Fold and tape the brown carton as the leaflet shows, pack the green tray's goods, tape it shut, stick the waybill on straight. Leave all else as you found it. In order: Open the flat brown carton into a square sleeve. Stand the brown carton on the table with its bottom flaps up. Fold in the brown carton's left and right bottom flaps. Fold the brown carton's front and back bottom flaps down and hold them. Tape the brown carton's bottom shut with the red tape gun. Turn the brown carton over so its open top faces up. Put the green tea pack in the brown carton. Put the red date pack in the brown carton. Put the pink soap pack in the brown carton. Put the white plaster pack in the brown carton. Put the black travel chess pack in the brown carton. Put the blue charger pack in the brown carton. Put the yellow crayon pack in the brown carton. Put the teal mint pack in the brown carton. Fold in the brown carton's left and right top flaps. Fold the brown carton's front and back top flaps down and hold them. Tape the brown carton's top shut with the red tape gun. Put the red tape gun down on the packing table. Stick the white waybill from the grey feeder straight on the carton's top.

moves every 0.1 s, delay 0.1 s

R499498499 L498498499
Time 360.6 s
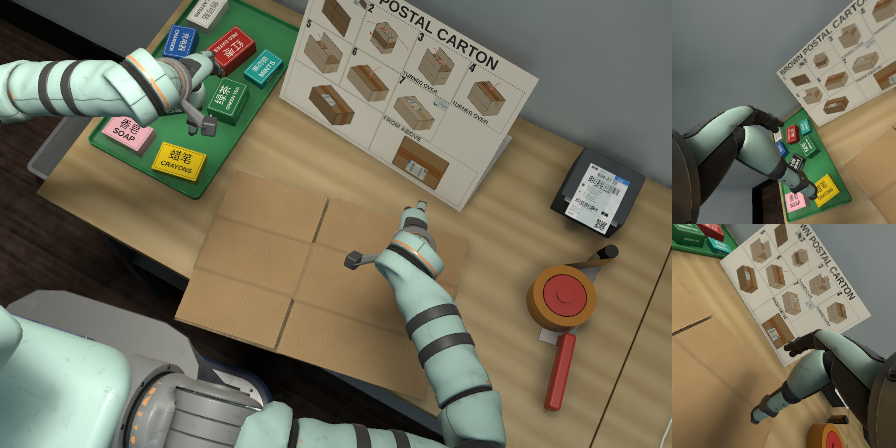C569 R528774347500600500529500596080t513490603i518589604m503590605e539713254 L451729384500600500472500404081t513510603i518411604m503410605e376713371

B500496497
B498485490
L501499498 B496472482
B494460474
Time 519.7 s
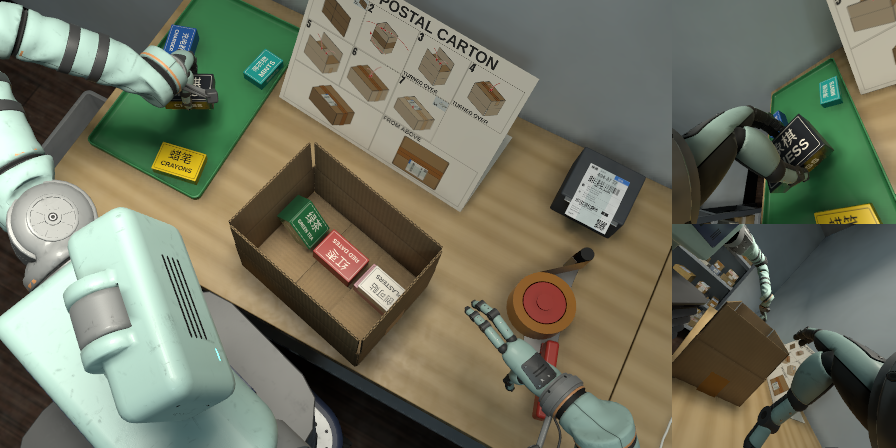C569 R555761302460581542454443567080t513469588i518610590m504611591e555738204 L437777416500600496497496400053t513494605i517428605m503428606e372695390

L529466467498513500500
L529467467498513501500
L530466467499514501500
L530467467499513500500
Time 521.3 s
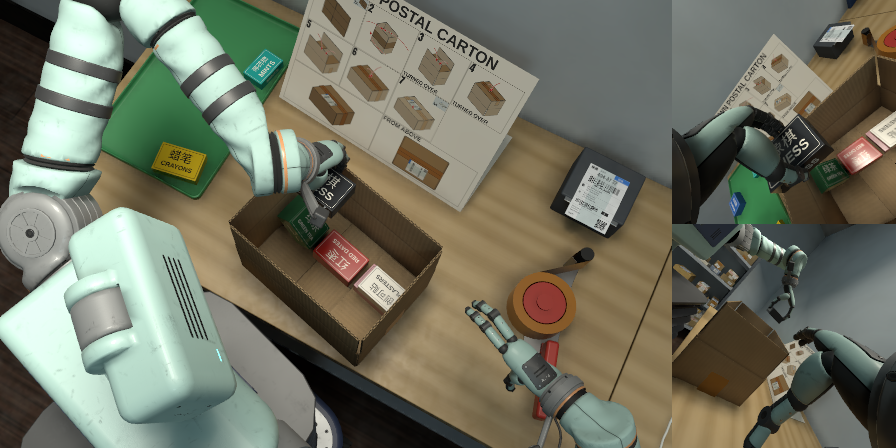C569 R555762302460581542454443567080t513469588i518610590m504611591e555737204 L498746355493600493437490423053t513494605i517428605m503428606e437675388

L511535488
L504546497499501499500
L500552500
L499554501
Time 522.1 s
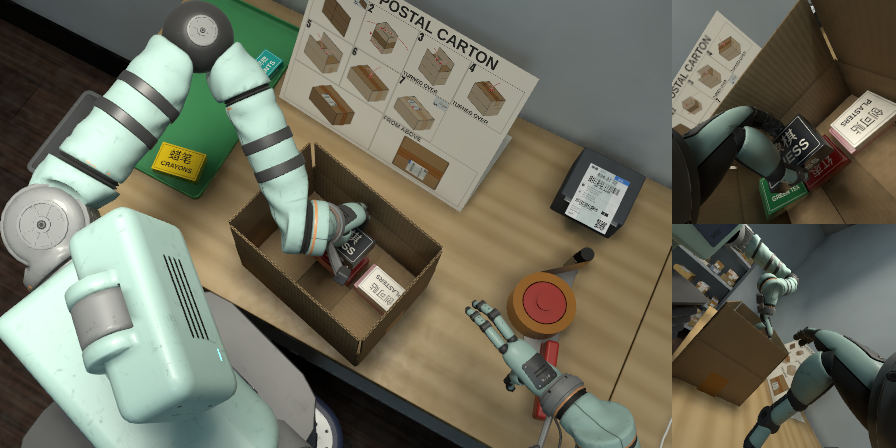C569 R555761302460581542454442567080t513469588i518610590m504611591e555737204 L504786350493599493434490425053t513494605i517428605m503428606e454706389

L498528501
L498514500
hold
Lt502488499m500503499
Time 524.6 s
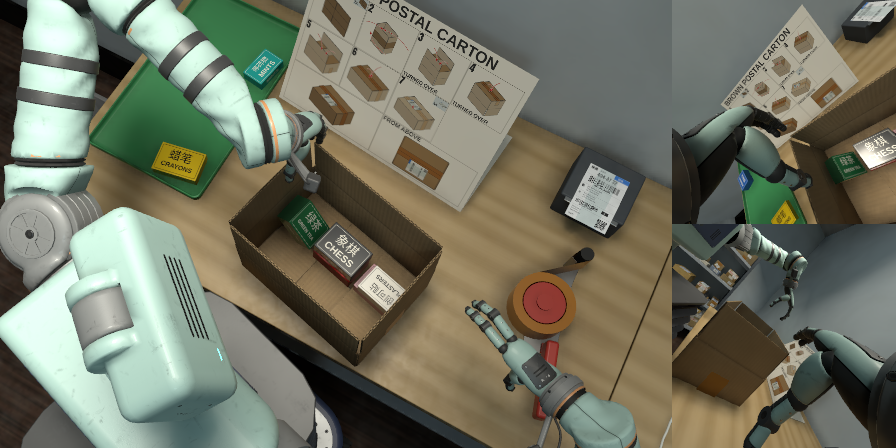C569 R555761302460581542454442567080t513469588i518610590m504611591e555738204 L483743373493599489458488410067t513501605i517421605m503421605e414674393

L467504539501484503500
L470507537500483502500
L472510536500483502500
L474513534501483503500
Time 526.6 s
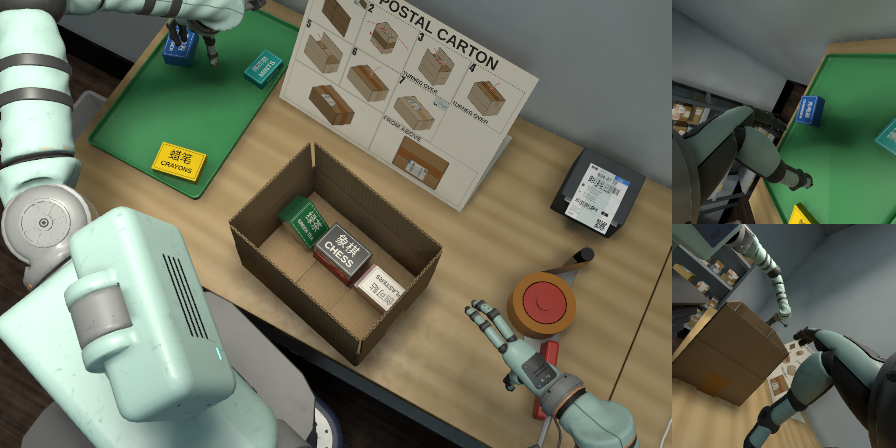C569 R555761302460582542454443567080t513469588i518610590m504611591e555738204 L434779440497598479581490442067t513501605i517421605m503421605e400696400

L481518527501482502500
L481517527500482502500
L481517528500482502500
L480518528501483503500
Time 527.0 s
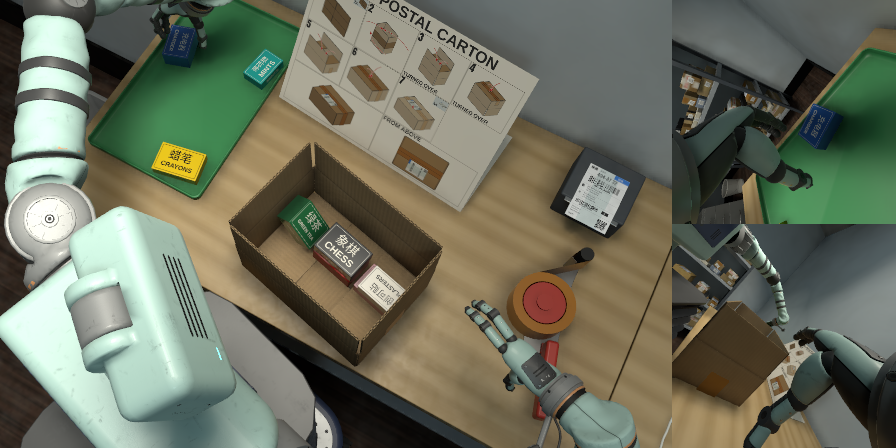C569 R555761302460582542454443567080t513469588i518610590m504611591e555738204 L425788453500598478594493467067t513501605i517421605m503421605e407706403

L482516526501484503500
L489509515501490501500
L496502504501497500500
hold
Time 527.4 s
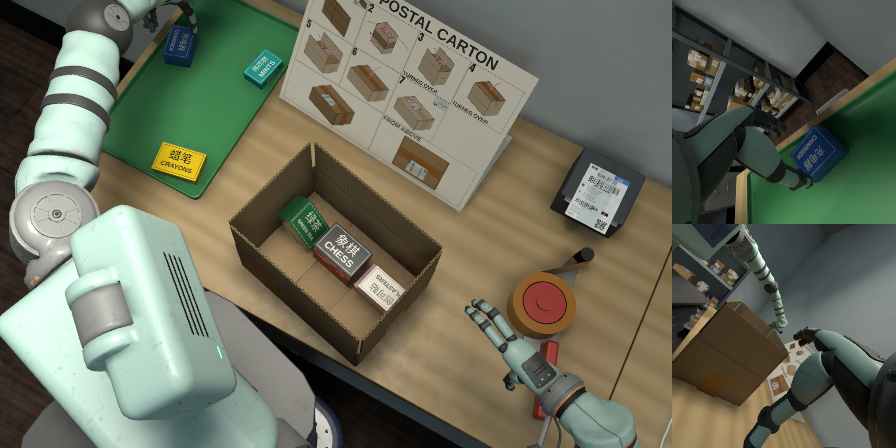C569 R555761303460582542454443567080t513469588i518610590m504611591e555738204 L420793460501598479598495483067t513501605i517421605m503421605e414716403

L500498498
hold
L500499499
hold
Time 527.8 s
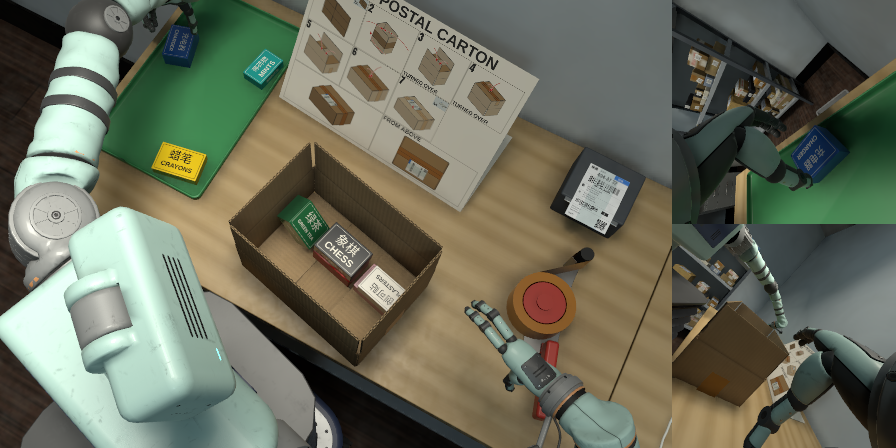C569 R555761302460581542454443567080t513469588i518610590m504611591e555738204 L420792460501598479598495482067t513501605i517421605m503421605e414716403

L500499499
hold
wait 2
L501513500
L503527501500499500500
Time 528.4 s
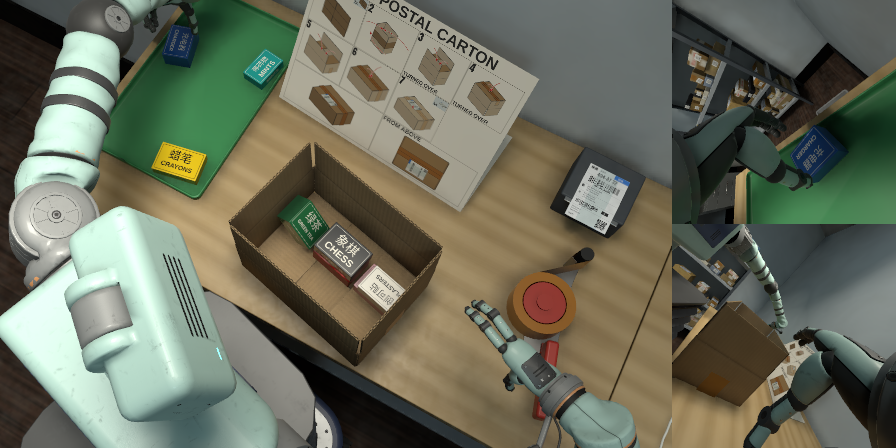C569 R555761302460581542454443567080t513469588i518610590m504611591e555738204 L421793460501598479598495482067t513501605i517421605m503421605e416719403

L502527501
L500520499
L499510498
hold
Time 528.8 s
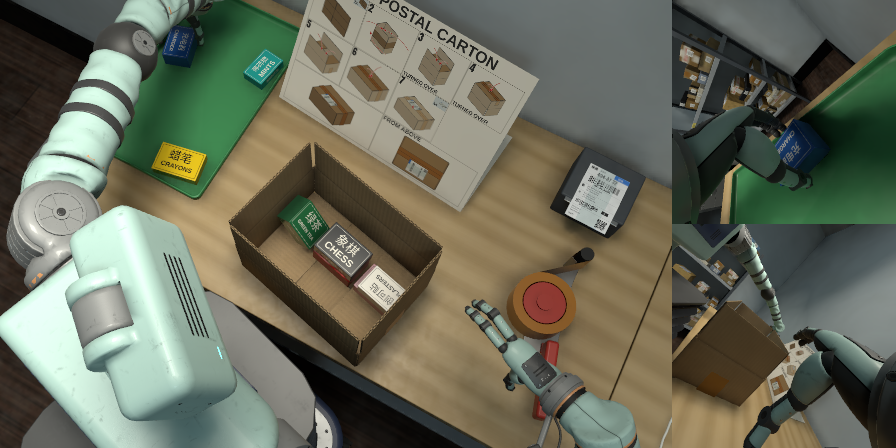C569 R555761303460582542454443567080t513469588i518610590m504611591e555738204 L422804461501598479598495483067t513501605i517421605m503421605e421730401

hold
hold
hold
hold
L499498499
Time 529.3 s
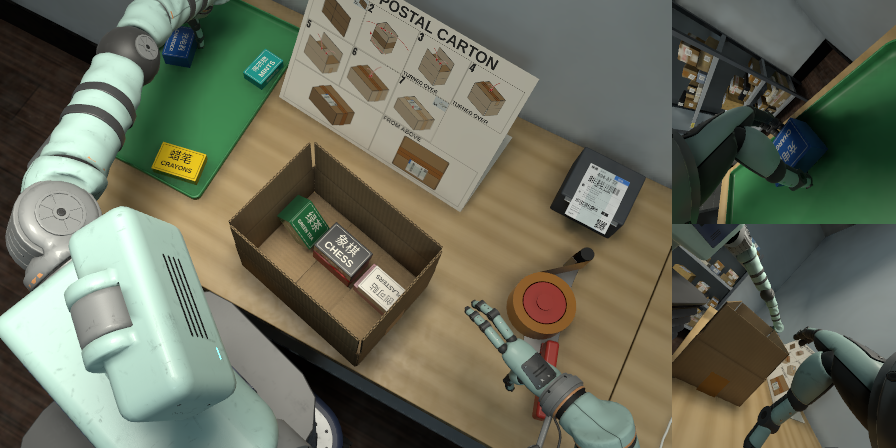C569 R555761302460581542454443567080t513469588i518610590m504611591e555738204 L422805461501598479598495483067t513501605i517421605m503421605e421730401

hold
L499498499
hold
hold
Lt500498500i500502500m500503500
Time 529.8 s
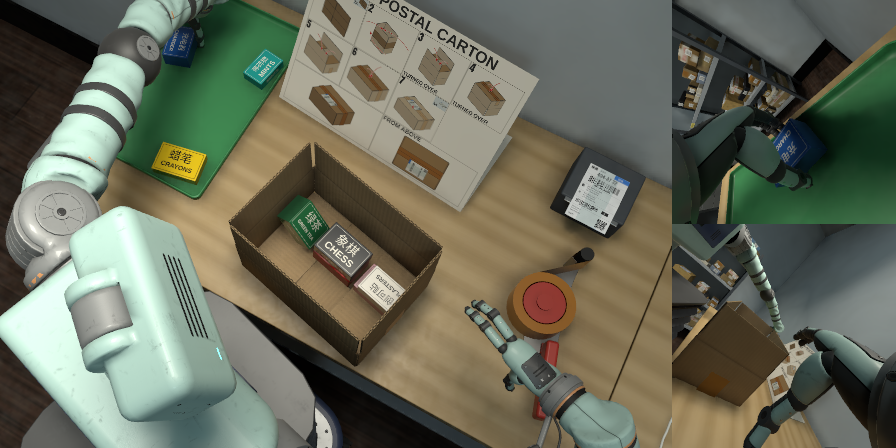C569 R555761302460581542454443567080t513469588i518610590m504611591e555738204 L422805461501598479598495483067t513501605i517421605m503421605e422730401

Lt500495500i500505500m500505500
hold
Lt500495500i500505500m500505500
Lt500495500i500505500m500505500
Li500505500m500505500
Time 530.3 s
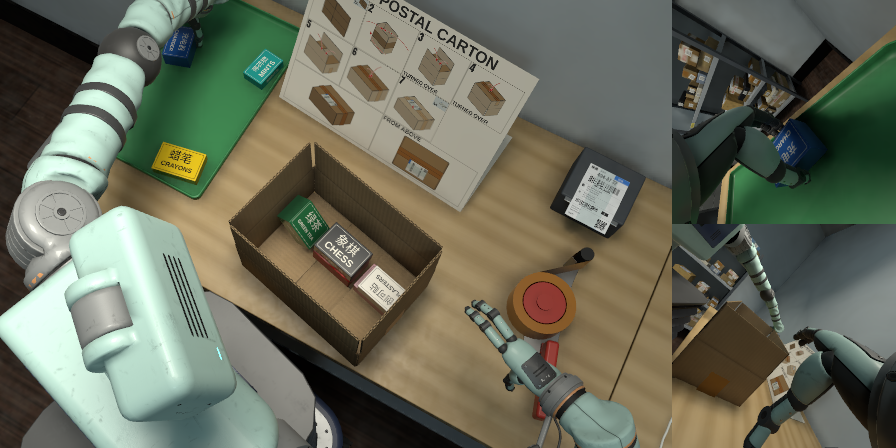C569 R555761302460581542454443567080t513469588i518610590m504611591e555738204 L422804461501598479598495483056t513495605i517426605m503426605e422730401

Lt500496500i500505500m500505500
Lt500496500i500505500m500505500
Lt500501500i501500500m501500500
Lt500496500i500502500m500501500
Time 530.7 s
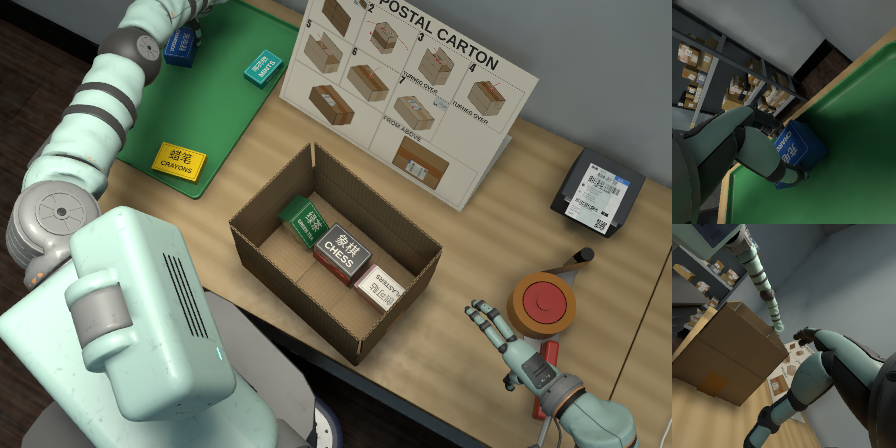C569 R555761302460581542454443567080t513469588i518610590m504611591e555738204 L422805461501598479598495483050t513493605i517431605m503431606e422730401

Lt500491500i500504500
Lt500488499i500506499m500503499
L499499498m500504499
Lt501489499i500508499m500505499
hold
L499499499
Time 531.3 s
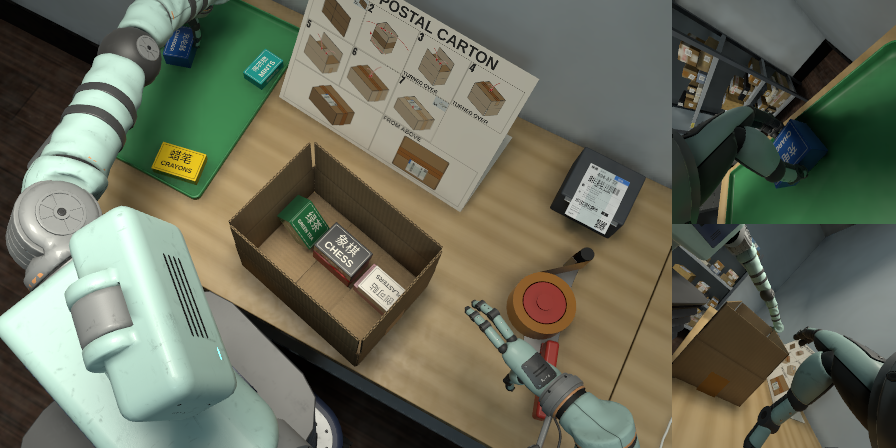C569 R555761302460581542454443567080t513469588i518610590m504611591e555738204 L422805461501598479598495483047t513491604i518431605m503431605e421730401

hold
L499499498
hold
hold
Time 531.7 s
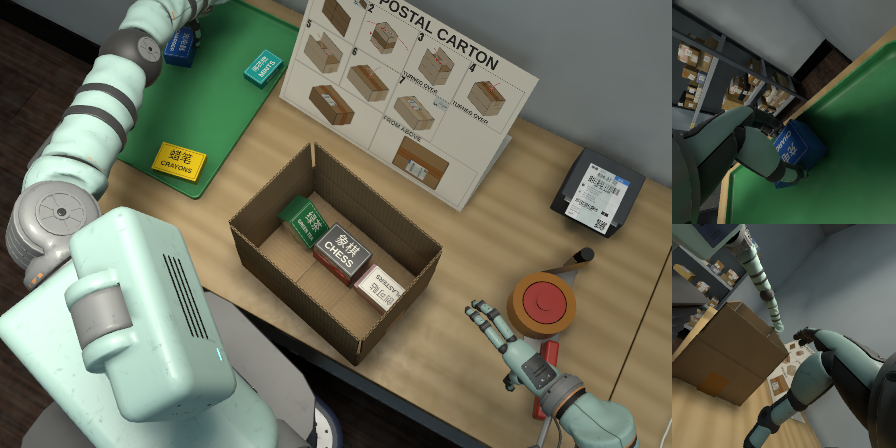C569 R555761302460581542454443567080t513469588i518610590m504611591e555738204 L422805461501598479598495483047t513491605i518431605m503431605e422730401

L499481498
L500463497500502500500
L504460491500506500500e481454506
L508466483500510500500e482455502
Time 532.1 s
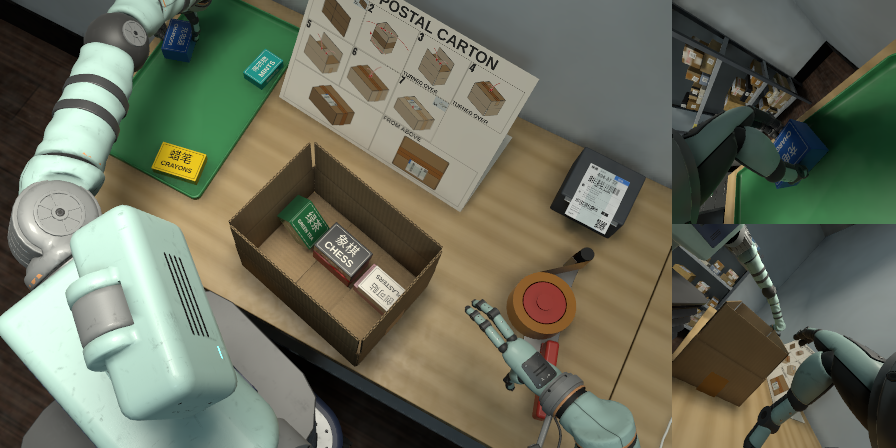C569 R555761303460582542454443567080t513469588i518610590m504611591e555738204 L422795460500598479598495480047t513491605i518431605m503431605e415716403

L511473477499513500500
L514478474499516500500
L516480473499518500500
L517481472499519500500
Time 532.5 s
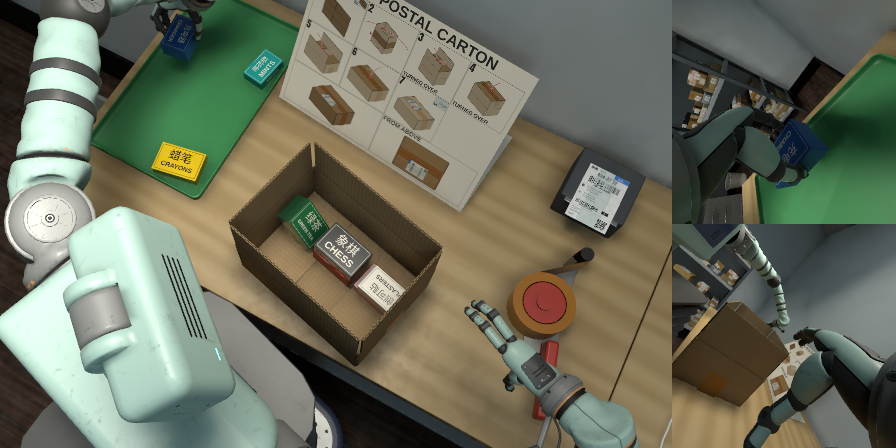C569 R555761302460581542454442567080t513469588i518610590m504611591e555738204 L428785451496598480591495460047t513491605i518431605m503431605e406701402

L517481472499519500500
L516481472499519500500
L516481472499519500500
L516481472499518500500
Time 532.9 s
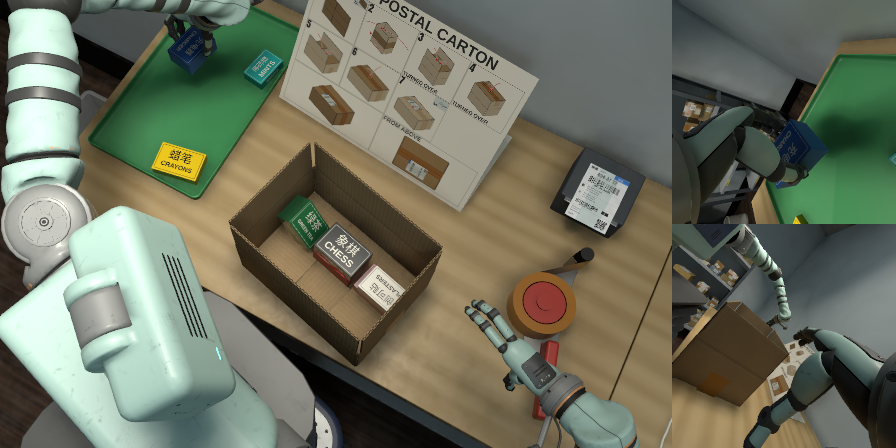C569 R555761302460581542454443567080t513469588i518610590m504611591e555738204 L435777439490598481576495435047t513491605i518431605m503431605e401693400

L516482472499518500500
L516482472499518500500
L517481472499518500500
L516481472499518500500
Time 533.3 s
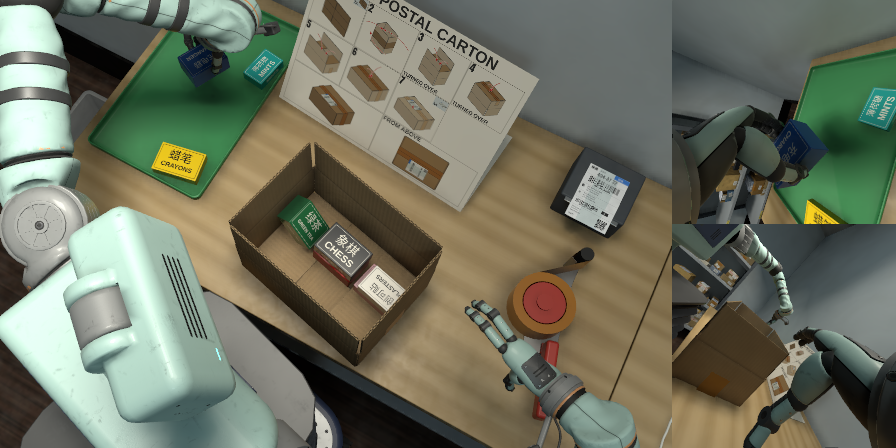C569 R555761302460581542454443567080t513469588i518610590m504611591e555738204 L443769427485598484554495416047t513491605i518431605m503431605e399688398

L516482472499519500500
L516482472499519500500
L516482473499518500500
L516482473499518500500
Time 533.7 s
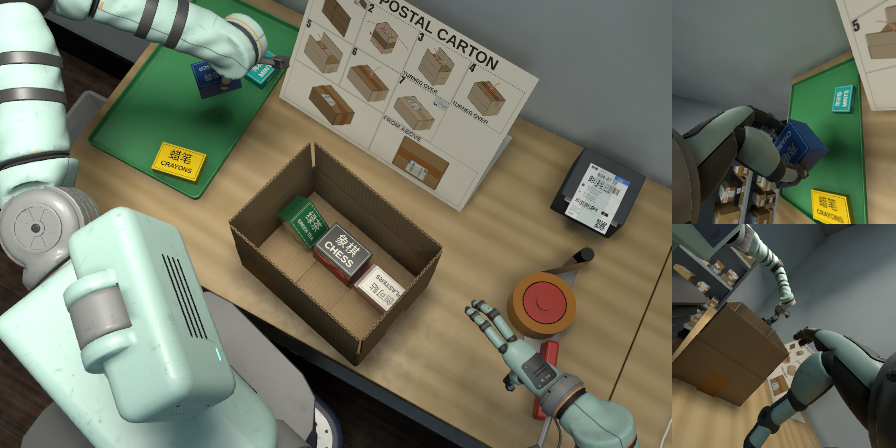C569 R555761302460581542454443567080t513469588i518610590m504611591e555738204 L451762415481598489528494404047t513491605i518431605m503431605e398684397

L515482472499518500500
L515481472499518499500
L515481472499518500500
L516482472499518500500
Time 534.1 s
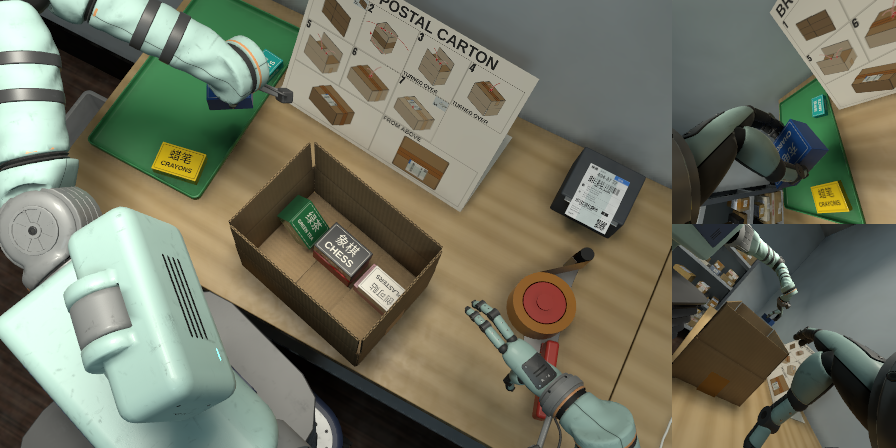C569 R555761302460581542454443567080t513469588i518610590m504611591e555738204 L458754403479598494500494400047t513491605i518431605m503431605e400680395

L517483472499519500500
L517483471500519500500
L518484469500518500500
L520487467499518500500
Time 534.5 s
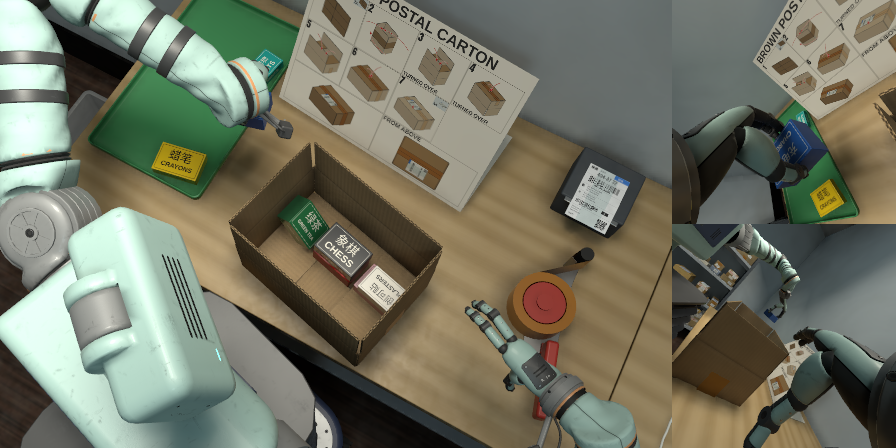C569 R555761302460581542454443567080t513469588i518610590m504611591e555738204 L467747391477597500472494404047t513491605i518431605m503431605e405676394

L523489465499518499500
L526492463499518499500
L529497461499517500500
L529503462499516500500
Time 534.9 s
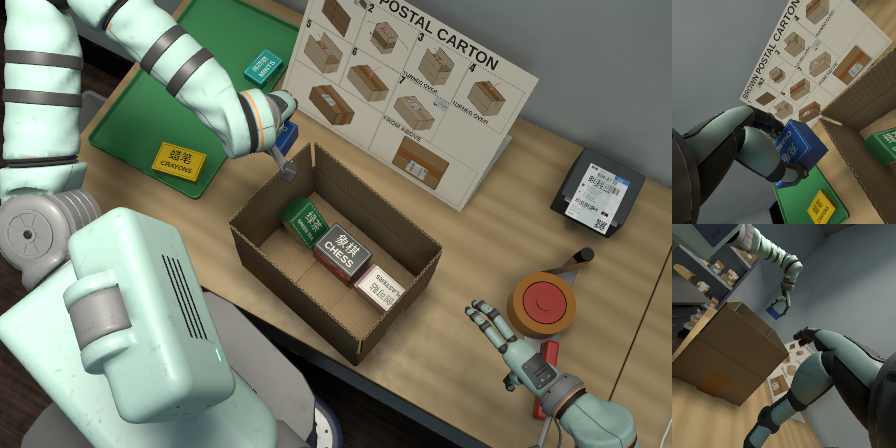C569 R555761302460582542454443567080t513469588i518610590m504611591e555738204 L478743375478597506447493416047t513491605i518431605m503431605e419673392

L522517471499512499500
L512532483499507499500
L504545493t499489499
L500552499
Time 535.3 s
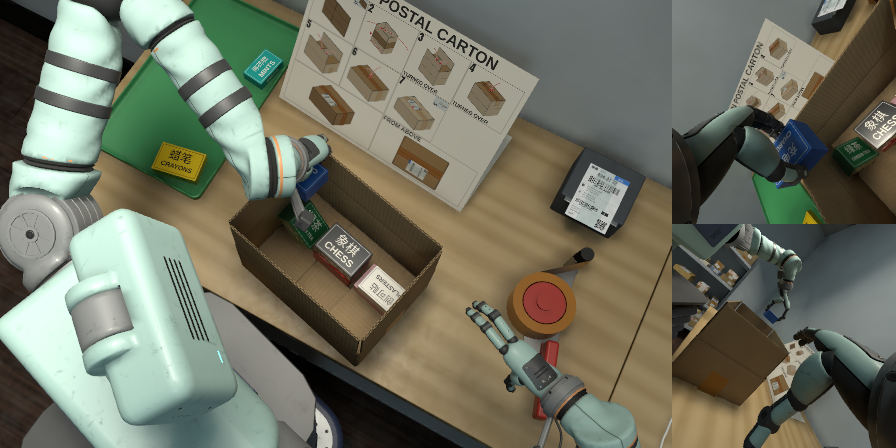C569 R555762302460581542454442567080t513469588i518610590m504611591e555737204 L487754365479597509434493425047t513491605i518431605m503431605e434679392

L498554501
L498554501
L499554501
L499551500
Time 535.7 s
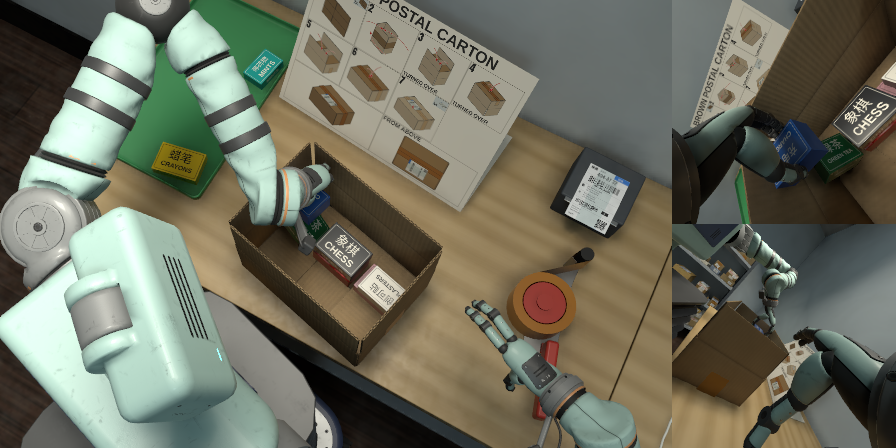C569 R555761302460581542454443567080t513469588i518610590m504611591e555737204 L487778365479597508434492425047t512491604i518432605m503431605e442697394

L498541500
L497530501
L497515502
hold
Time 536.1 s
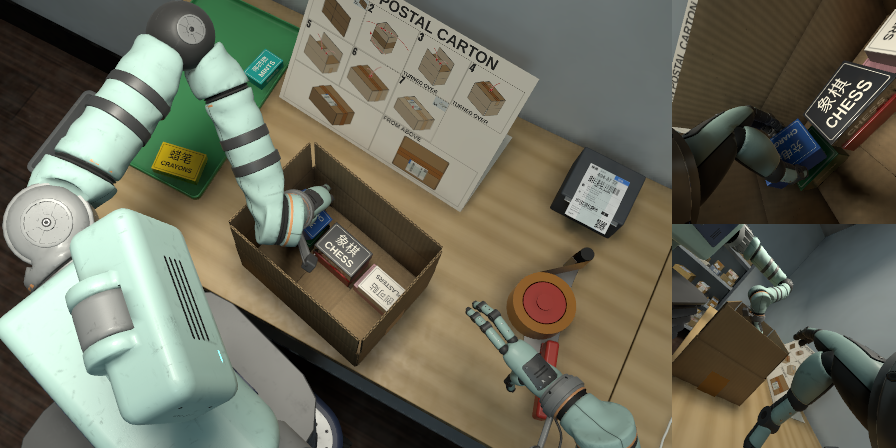C569 R555762302460581542454442567080t513469588i518610590m504611591e555737204 L488794365479597508434492425047t512491604i518432605m503431605e445708395

hold
Lt501488499i499507500m501504499
hold
hold
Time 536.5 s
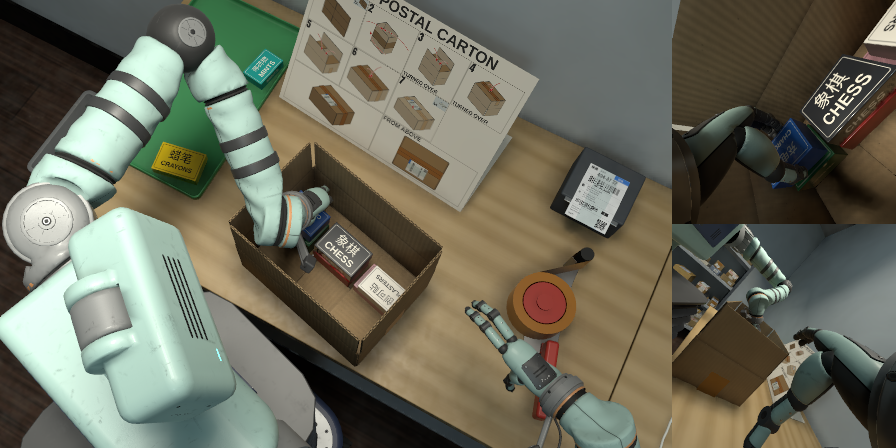C569 R555761302460581542454442567080t513469588i518610590m504611591e555738204 L487794365480598508434493425047t512491604i517432605m503431605e445708395

L499500501
hold
L498500501
hold
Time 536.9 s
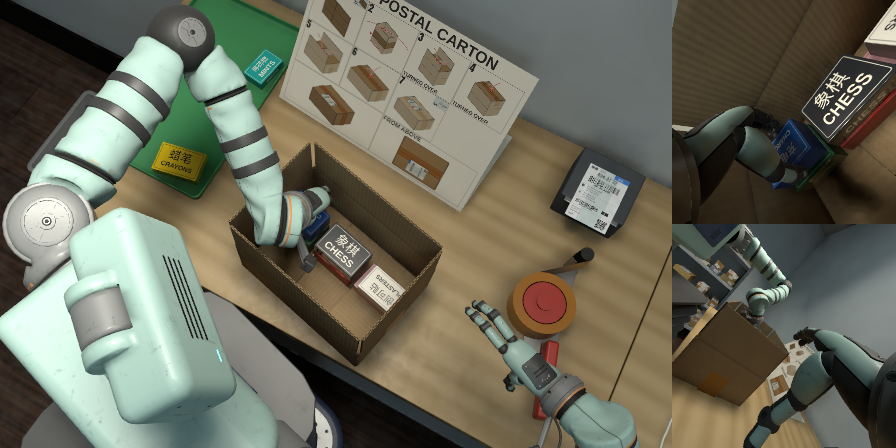C569 R555761302460581542454442567080t513469588i518610590m504611591e555738204 L487794365480598508434493425047t512491604i517432605m504431605e445708395

hold
hold
L499498500t501494500i500503500m500502500
L499496500t501500500i500501500m500501500
L499494500t500501500i500499500m500499500
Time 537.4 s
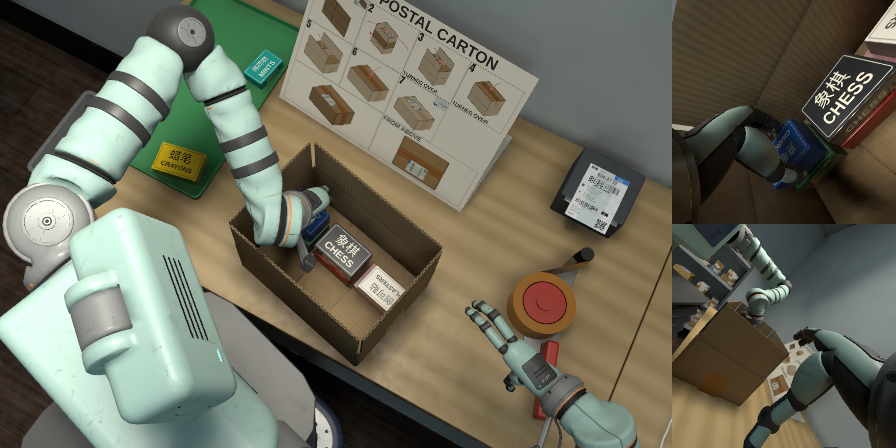C569 R555761302460581542454442567080t513469588i518610590m504611591e555738204 L487794365480598508434493425048t513492605i517431605m504431605e445708395

L499490500t499502500i500498500m500498500
L498472500t499502500i500497500m500497500
L498453499t500502500i500497500m500497500
L498445499t500507500i500492500m500492500
